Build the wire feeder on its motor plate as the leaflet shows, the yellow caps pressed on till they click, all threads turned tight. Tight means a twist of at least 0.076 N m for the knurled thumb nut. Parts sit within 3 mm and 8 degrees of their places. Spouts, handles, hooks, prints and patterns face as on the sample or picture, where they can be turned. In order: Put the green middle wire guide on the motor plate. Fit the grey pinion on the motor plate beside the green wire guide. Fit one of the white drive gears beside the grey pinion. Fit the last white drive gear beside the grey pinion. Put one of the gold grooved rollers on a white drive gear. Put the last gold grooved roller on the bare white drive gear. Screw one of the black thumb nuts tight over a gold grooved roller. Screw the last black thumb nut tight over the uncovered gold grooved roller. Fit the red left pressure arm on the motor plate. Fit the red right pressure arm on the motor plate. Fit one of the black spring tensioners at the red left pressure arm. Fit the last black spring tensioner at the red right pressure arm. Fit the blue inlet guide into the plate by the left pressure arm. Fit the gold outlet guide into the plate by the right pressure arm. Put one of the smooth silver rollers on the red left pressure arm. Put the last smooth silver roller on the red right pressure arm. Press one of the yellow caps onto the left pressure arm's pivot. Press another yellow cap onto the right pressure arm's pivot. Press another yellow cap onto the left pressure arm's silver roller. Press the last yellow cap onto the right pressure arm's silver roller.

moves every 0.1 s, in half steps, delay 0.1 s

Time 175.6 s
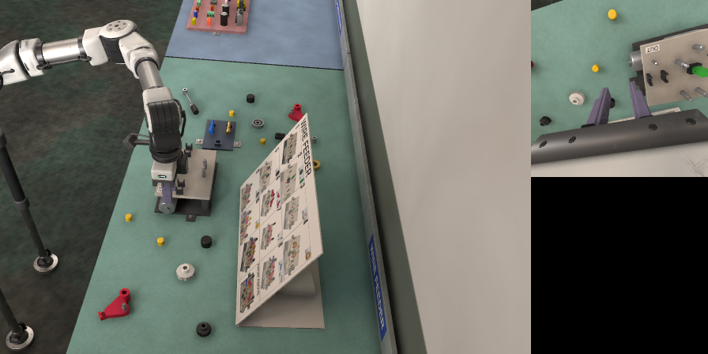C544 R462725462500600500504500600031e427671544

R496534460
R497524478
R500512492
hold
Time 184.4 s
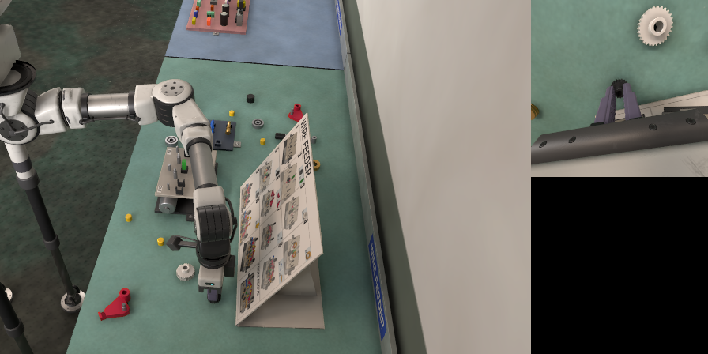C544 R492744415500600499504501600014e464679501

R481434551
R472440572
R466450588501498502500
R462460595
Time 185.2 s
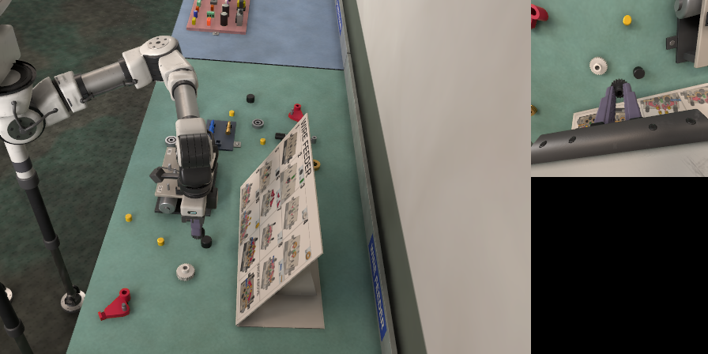C544 R480724445500600499504501600014e453668531

R461476600
R460480602
R458486603
R458494603
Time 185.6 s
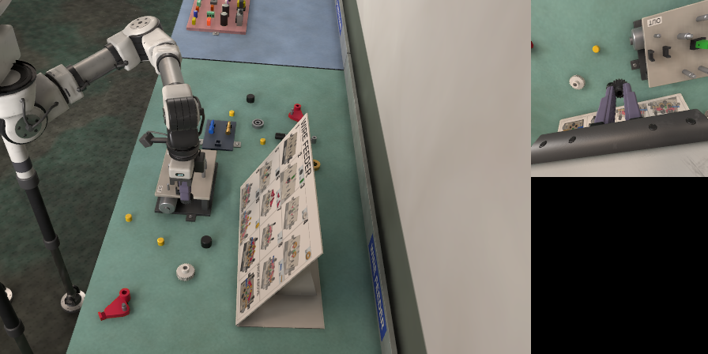C544 R472719466500600499503501600014e439667550

R460498604
R460498602
R461500594
R467506584502498501500
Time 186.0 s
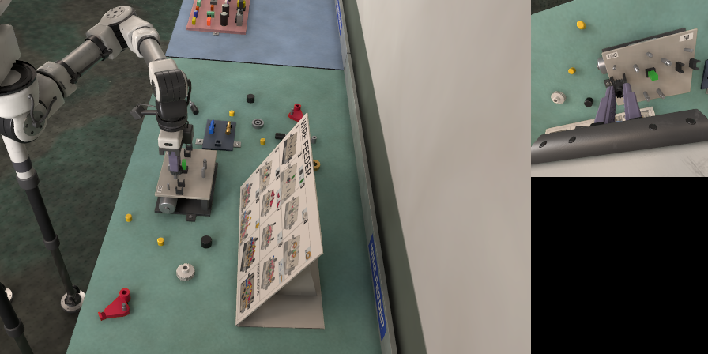C544 R463717487500600499504501600014e420670567

R477522560
R485536537
R493536519
R498528507
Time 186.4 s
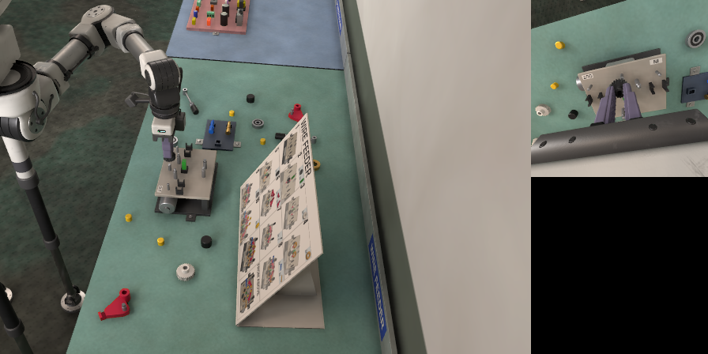C544 R457723501499600500503500600014e406676575

R500516500
hold
hold
hold
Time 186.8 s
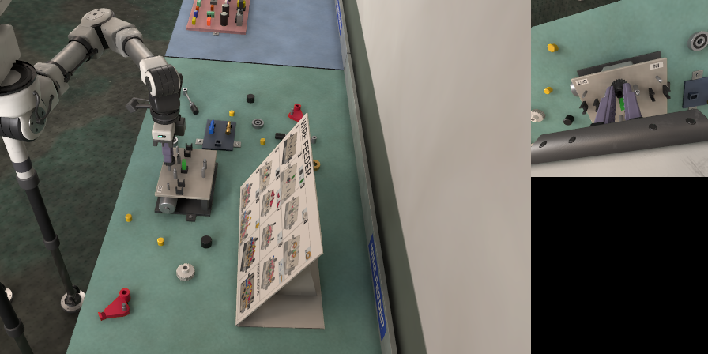C544 R457726501499600500503500600014e406677575

hold
R500500500499500498500
R499502498
R498504499
R500506500
R501508502
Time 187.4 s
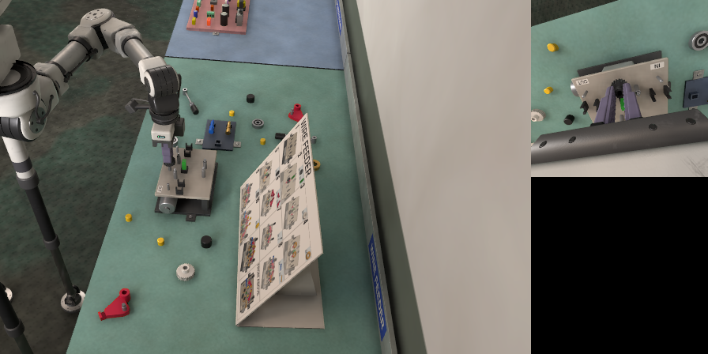C544 R457726501500600499503501600014e406678575

R500510500
R500510500
R500510500
R500512500
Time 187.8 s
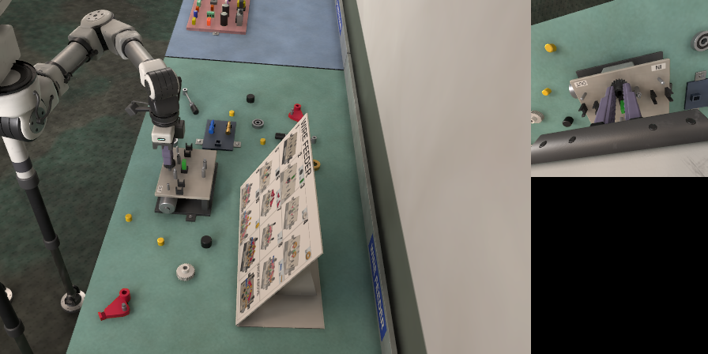C544 R457728501500600499503501600014e406679575

R500514500
R500514500
R500514500
R500514500
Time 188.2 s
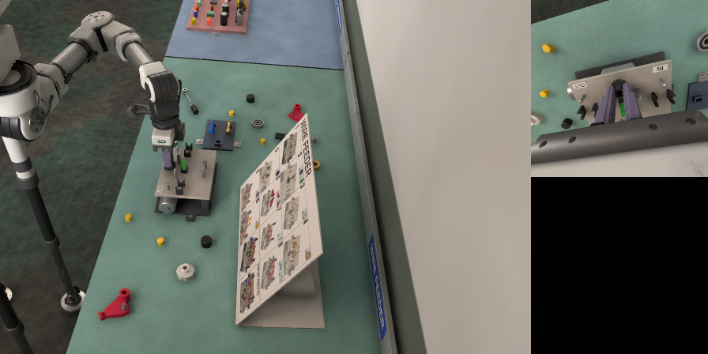C544 R457730501500600499503501600014e406680575

R500514500
R500516500
R500516500
R500514500
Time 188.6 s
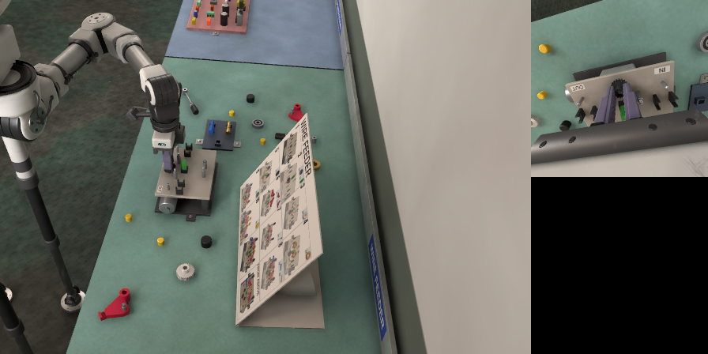C544 R457732501500600499503501600014e406681575

R500520500
R500524500
R500528500
R500534500
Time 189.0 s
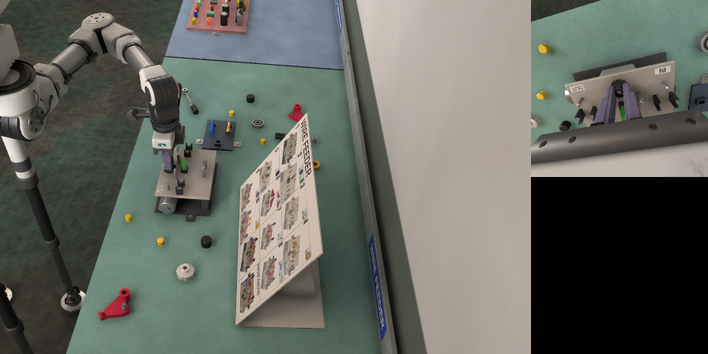C544 R457732501500600499503501600014e406681575

R500538500
R502502499
hold
hold
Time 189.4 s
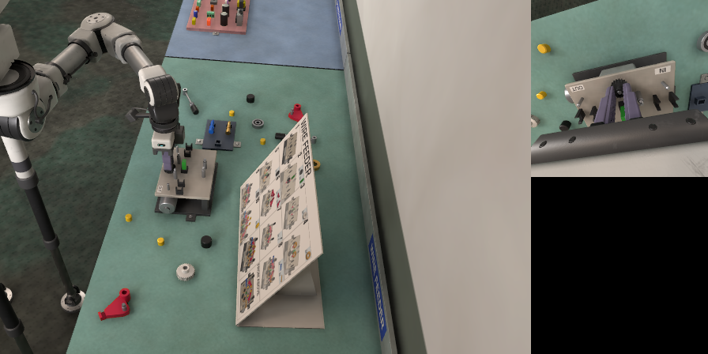C544 R457732501500600500503500600014e406681575

R500502500499500498500
hold
hold
R500500500
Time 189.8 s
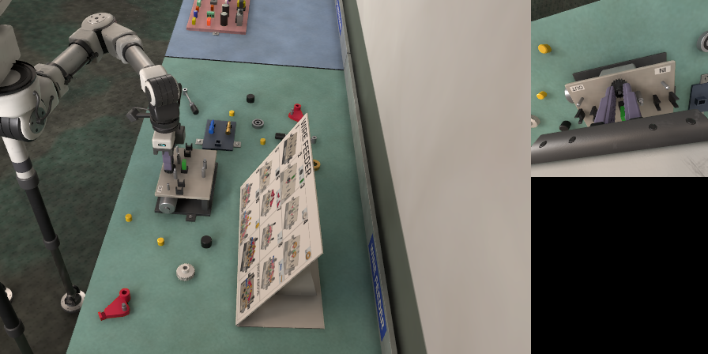C544 R457732501500600499503501600014e405681575

hold
hold
hold
R500500500500500500510
R500500500500500500506
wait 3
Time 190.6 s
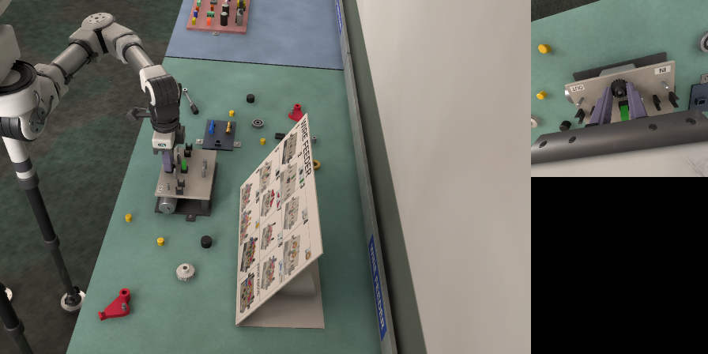C544 R457732501500600499503501600024e405681575

hold
hold
R500492500
R500480500
R500464500
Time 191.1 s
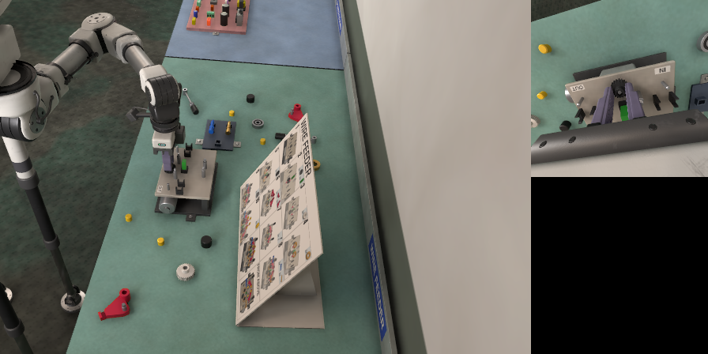C544 R457731501500600499503501600020e405680575

R505454503
R521460509
R539474514500498500513
R564486522500494500500
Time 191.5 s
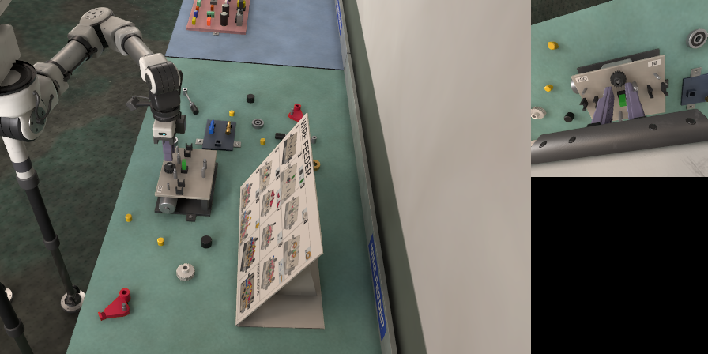C544 R459723502500600499503501600020e406676575

R583492529500492500500
R594498534500490500500
R597502536500490500500
R599502537500490500500
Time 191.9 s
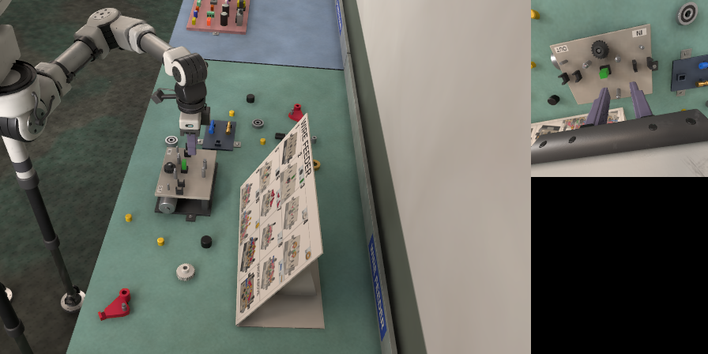C544 R475721508500600499497501600033e412676572

R597504538499490498500
R597508538501490498500
R597514536502490499500
R598522533502490499500
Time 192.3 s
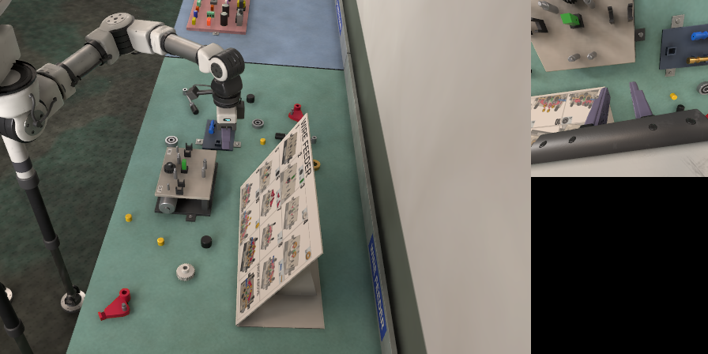C544 R498722517500600499489501599033e425676565

R596530534499490498500
R594534534499490498500
R591536535501490498500
R581534530501492498500
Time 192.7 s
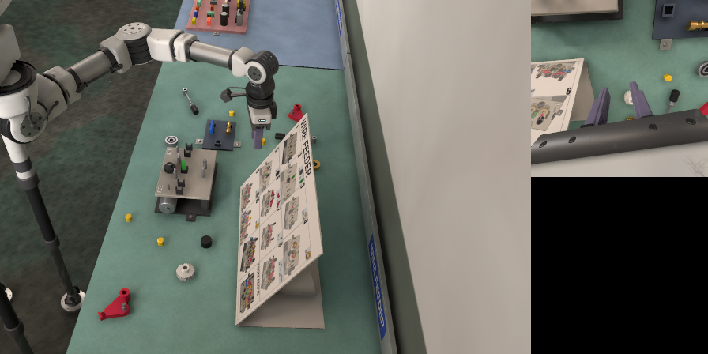C544 R518728524500600499482501598033e436679556

R567528525501494498500
R548520516
R530512510
R514506505
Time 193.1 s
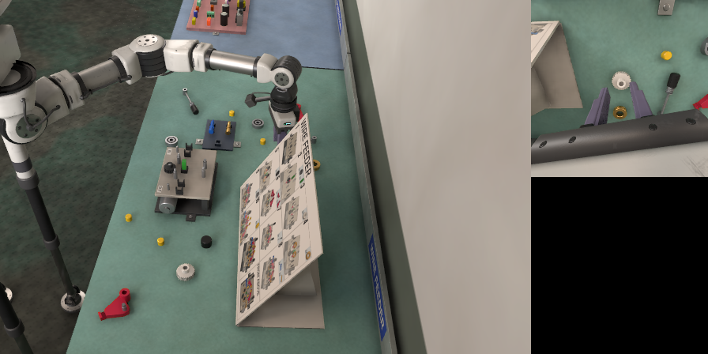C544 R530733528500600499478501598033e443681550

hold
hold
R502512499
R502526499
